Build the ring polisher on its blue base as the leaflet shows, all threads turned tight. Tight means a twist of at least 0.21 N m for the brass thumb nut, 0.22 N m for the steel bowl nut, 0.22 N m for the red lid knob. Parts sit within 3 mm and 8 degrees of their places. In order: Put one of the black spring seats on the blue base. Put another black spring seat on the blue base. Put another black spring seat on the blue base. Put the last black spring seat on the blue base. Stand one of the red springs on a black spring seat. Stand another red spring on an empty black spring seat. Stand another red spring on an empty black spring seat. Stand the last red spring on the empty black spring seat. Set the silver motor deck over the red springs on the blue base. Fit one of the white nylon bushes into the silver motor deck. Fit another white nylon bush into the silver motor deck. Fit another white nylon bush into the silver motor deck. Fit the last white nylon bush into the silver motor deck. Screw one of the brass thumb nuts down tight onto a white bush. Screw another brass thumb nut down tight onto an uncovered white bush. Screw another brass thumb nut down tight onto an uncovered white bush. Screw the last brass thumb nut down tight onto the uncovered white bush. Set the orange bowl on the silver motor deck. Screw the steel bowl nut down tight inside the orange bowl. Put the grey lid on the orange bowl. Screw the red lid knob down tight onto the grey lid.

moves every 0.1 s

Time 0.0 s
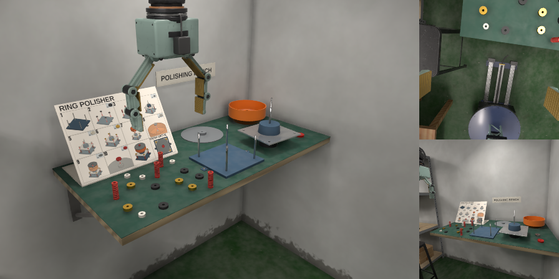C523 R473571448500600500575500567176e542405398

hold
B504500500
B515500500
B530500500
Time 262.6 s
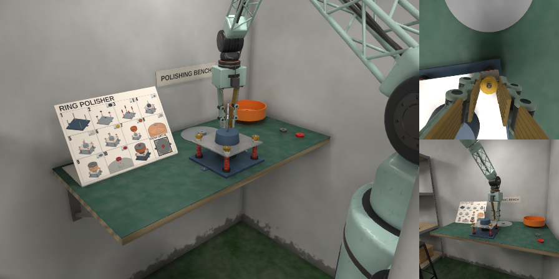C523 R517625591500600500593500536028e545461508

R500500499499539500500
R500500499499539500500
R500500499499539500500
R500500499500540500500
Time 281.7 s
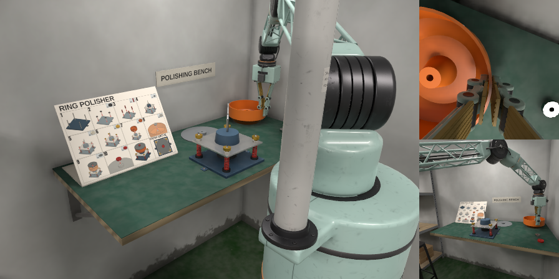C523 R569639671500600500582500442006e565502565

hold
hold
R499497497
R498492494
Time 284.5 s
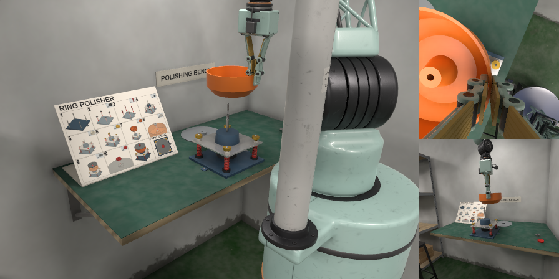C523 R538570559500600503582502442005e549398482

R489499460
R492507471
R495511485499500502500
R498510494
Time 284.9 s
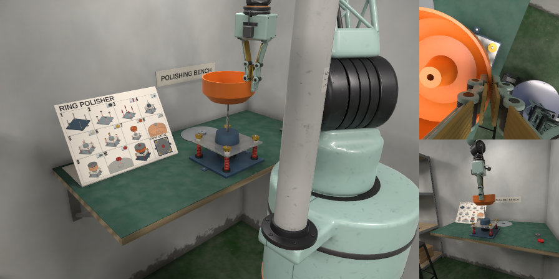C523 R535573548499600502582502442005e548395476

R500505499
hold
hold
hold
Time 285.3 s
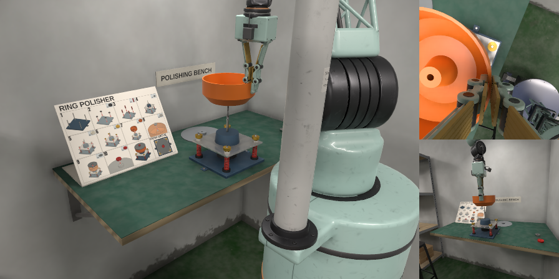C523 R535574548499600501582502442005e548395478

R500503500
R500507500501500502500
R500509500
R500510500
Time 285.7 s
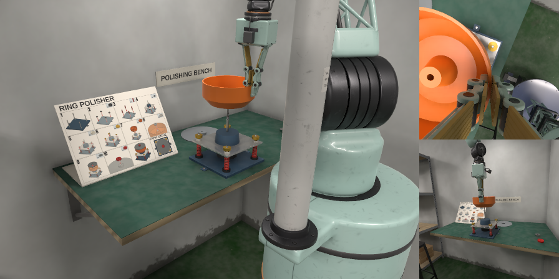C523 R535578548498600501582502442005e548396480

R499515500
R500520500
R500518500
R500513499
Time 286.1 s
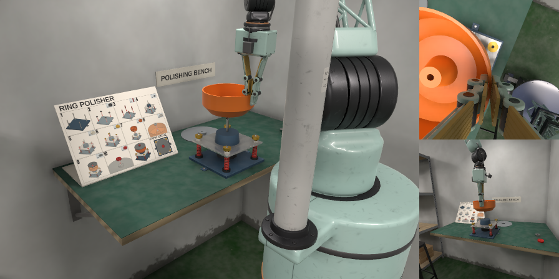C523 R535586549498600501581502442005e546400487

R500505499
hold
hold
hold
hold
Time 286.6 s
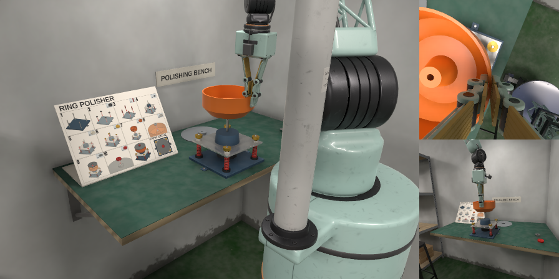C523 R535587548498600501582502442005e546401488

R499500501
R499501501
R499502501
R500503500
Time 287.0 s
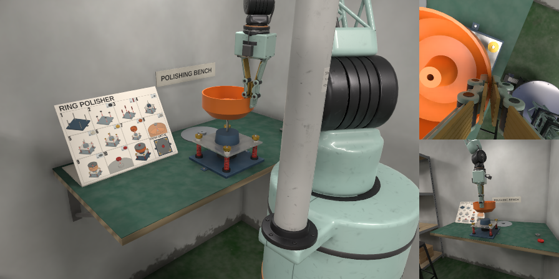C523 R535588549498600501582502442005e546401489

R500504500
R500498500
hold
hold
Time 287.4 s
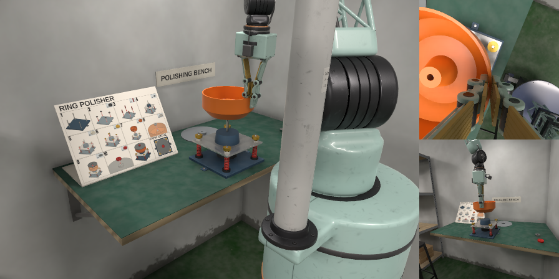C523 R535588549498600501582502442005e546401489

hold
hold
hold
R501497499
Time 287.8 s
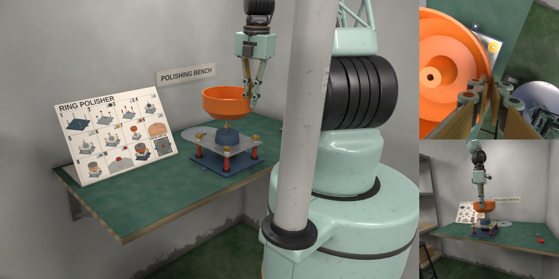C523 R535588549498600501582502442005e546402489

R501494499
hold
hold
hold
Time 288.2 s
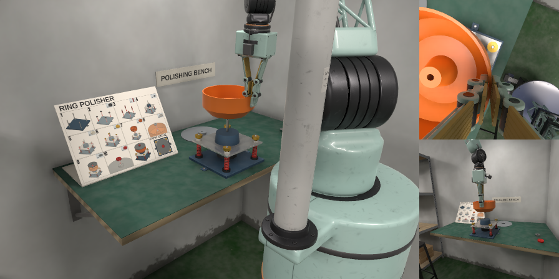C523 R535587548498600501582502442005e546401488

hold
R499500500500500501500
R499502500
R499504500
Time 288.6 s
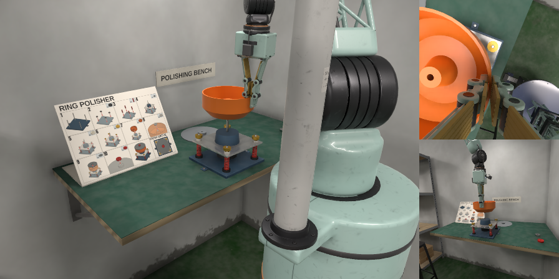C523 R535588548498600500582502442005e546401489

R500504500
R500504500
R500504500
R500504500
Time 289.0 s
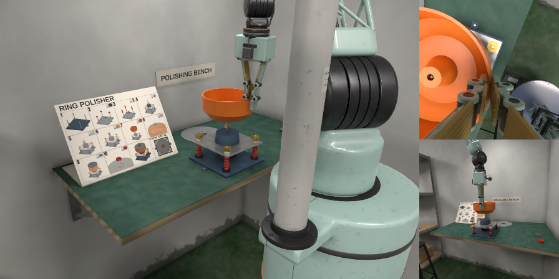C523 R535590548498600501581502442005e546403491

R500503500
R500503500
R500504500
R500504500
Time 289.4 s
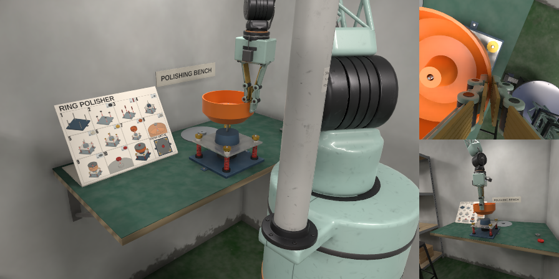C523 R535593548498600501582502442005e545404493

R500504500
R500504500
R499503500
hold
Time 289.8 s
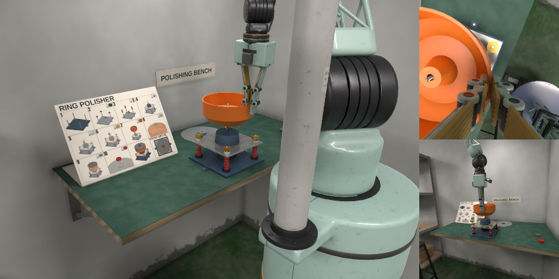C523 R535595548498600501582502442005e545405495

hold
hold
hold
R501504499501500500500
R501510499
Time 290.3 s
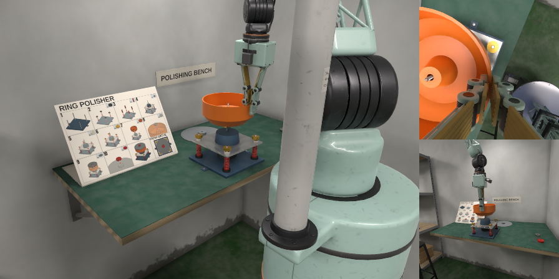C523 R535595548499600501582502442005e545405495

R500516500
R500519500
R500519500
R500515500
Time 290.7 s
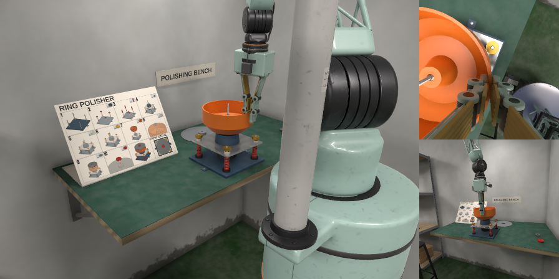C523 R535604548499600501582501442005e544410502

R500510500
R500506500
hold
hold
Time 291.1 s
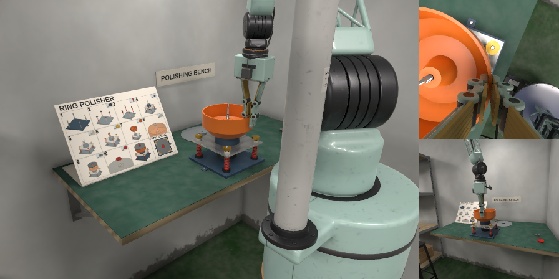C523 R535607548498600501581502442005e543412505

R500500500
hold
R500499500501500501500
hold
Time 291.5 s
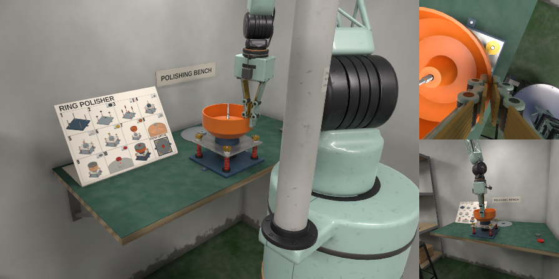C523 R535607548498600502582502442005e544412505

hold
hold
R500500500500500500520
hold
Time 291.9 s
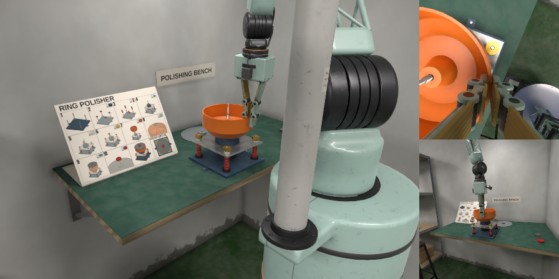C523 R535607548499600501582502442005e543412505

hold
hold
hold
hold
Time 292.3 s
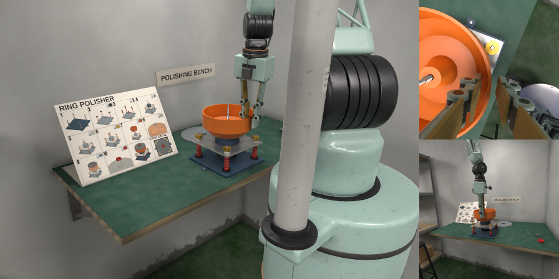C523 R535607548498600501581502442026e543412505

R500495500
R500488500
R500477500
R500469501499499499524
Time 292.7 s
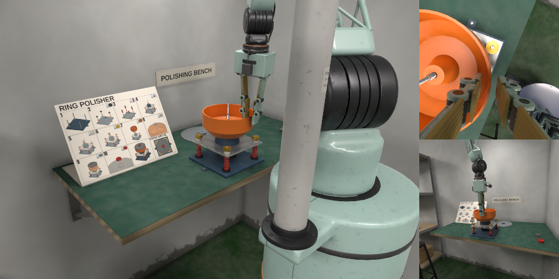C523 R535602548498600502581502442026e544409500

R502470504499497499500
R505477509499494500500
R512487521499489500500
R518494532500485500500
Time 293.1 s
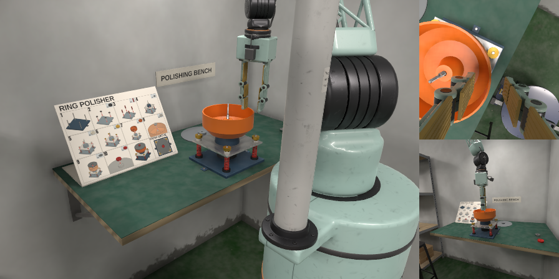C523 R538591553499600501587501451050e547404494

R522502538500484500500
R523506539500483500500
R523509539501483499500
R523511539501483499500
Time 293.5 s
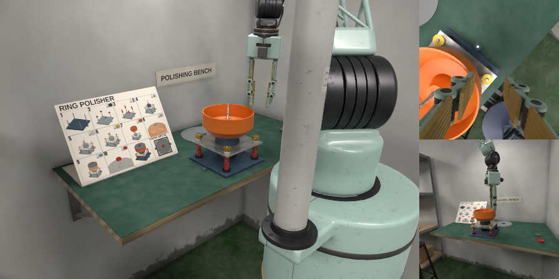C523 R548593570498600499597501475050e553411504

R522512538501483499500
R522513538502483499500
R522515538502482499500
R522516537502483499500
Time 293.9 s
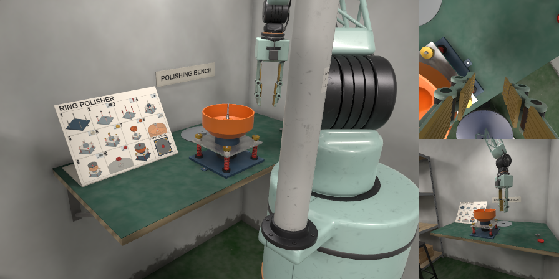C523 R557598586498600498600502502050e559420516

R522518538502483499500
R521518537502483499500
R521519537502483499500
R521520536502482499500
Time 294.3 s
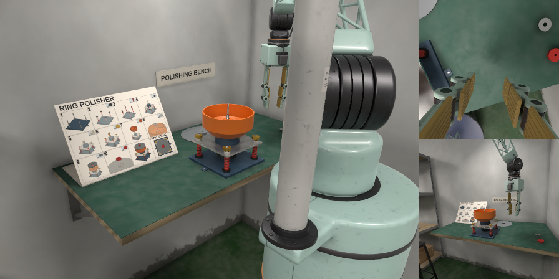C523 R567606603499600497596502528050e564432527

R521522535503482499500
R520524534503483500500
R519524534502483500500
R520525534502483499500
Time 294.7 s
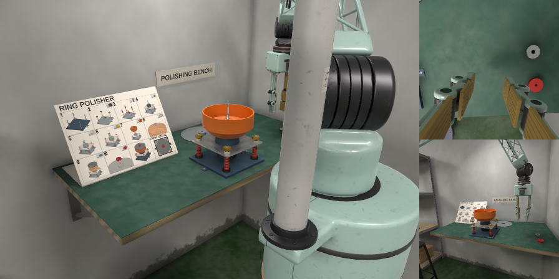C523 R576615618499600498585502553050e570446538

R519528533503483499500
R518529532503482499500
R517530530503482499500
R516532529503483499500
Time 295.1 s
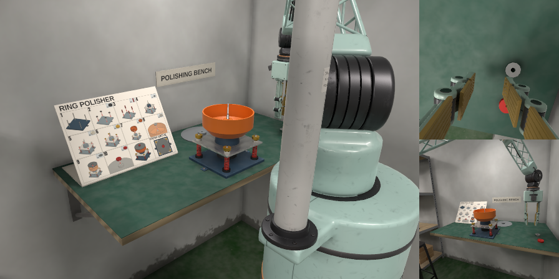C523 R584627632499600498568502574050e575462548

R515533525503485499500
R512531521502486499500
R508523515502489500500
R504515509503494500500
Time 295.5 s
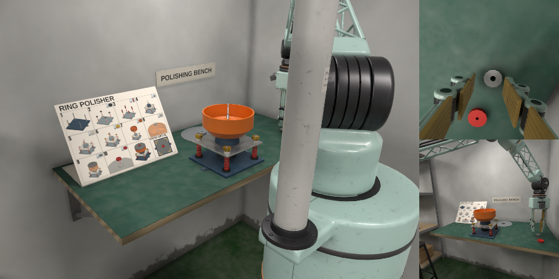C523 R590640641499600498551502586050e579477555

R501506503503498499500
hold
R499500500
hold
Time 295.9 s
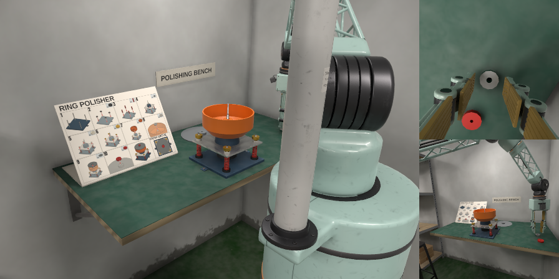C523 R590642642500600500549500587050e579477556

hold
R500503500
R499508500
R499514500
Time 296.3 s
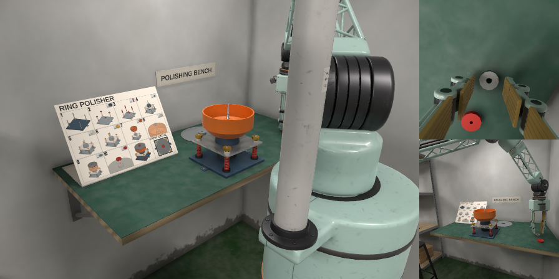C523 R590643642500600500549500587050e578478556

R500516500
R500514500
R500510500
hold
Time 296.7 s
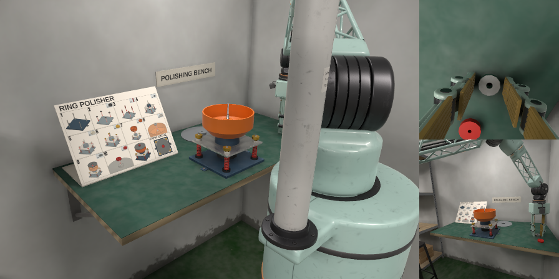C523 R590649642500600500549500587050e579482558

hold
hold
R500500500500499500472
hold
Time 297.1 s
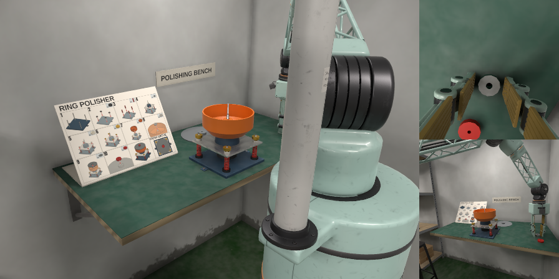C523 R590649642500600500549500587050e579482558

R500500500500500500500
hold
hold
hold
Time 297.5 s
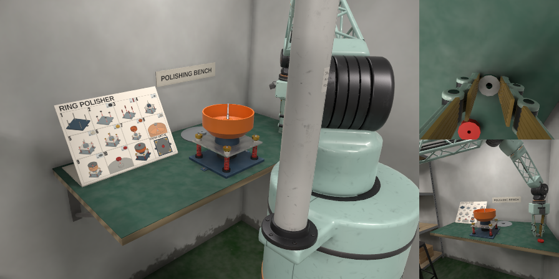C523 R590649642500600500549500587035e579482558

hold
hold
R497497497500498500500
R492492493500495500500
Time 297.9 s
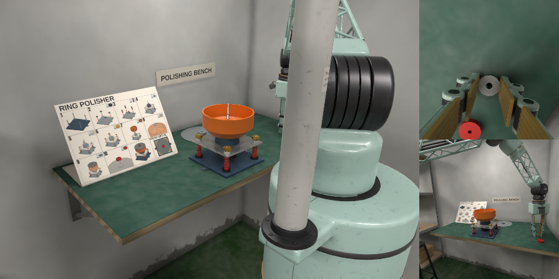C523 R589649641500600500547500589035e578482557

R485484485500491500500
R480479478500487500500
R477474474499484500500
R475471473498483500500
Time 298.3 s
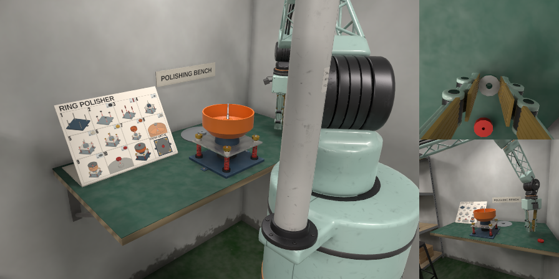C523 R580639631501600502527498596035e573468552

R474471472497483501500
R474471472497482501500
R475472472498482501500
R474471472498482500500
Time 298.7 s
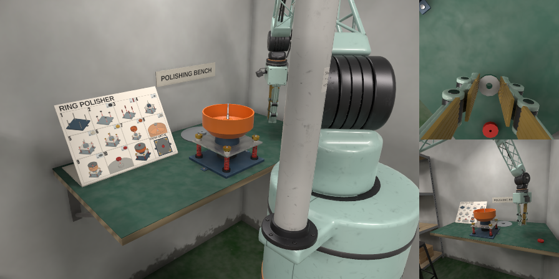C523 R568626619500600502500498600035e566452543

R474471472498482500500
R474471472497482500500
R474472472497483501500
R474472472498483501500
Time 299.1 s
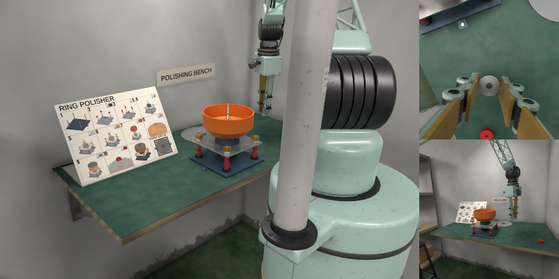C523 R557614607500600502473498596035e558438533

R474472472498482501500
R474472471498482500500
R473474471498482500500
R473474471498482500500
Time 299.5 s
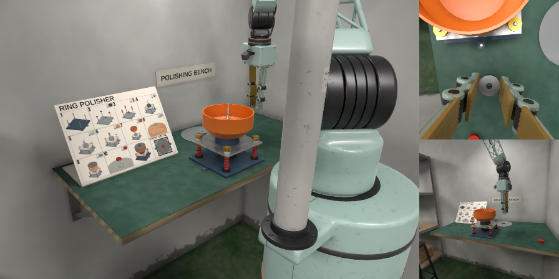C523 R545602594501600502448498585035e551426521

R472474471497482501500
R472475471497482501500
R472477470498482500500
R471478469498483500500
